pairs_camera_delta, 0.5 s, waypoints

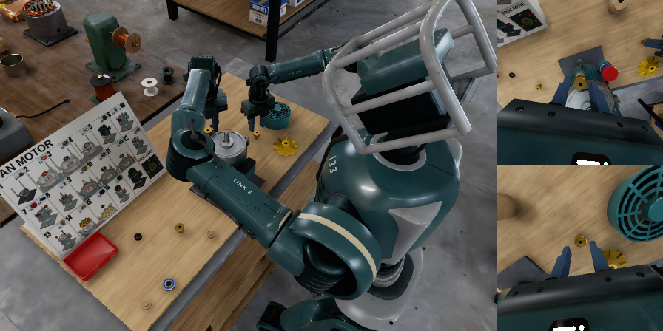R 30 -143 1312, -3 65 76, 83 -42 38, 35. L -120 -108 1072, -3 65 76, 92 -28 27, 35. Base. Camera 979, 3 -65 -76

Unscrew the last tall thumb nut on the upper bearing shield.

R: position x=+0 y=+0 z=+0 | L: position x=+0 y=+0 z=+0 grip=-35 | base forward=+0 left=+0 turn_left=+0.0
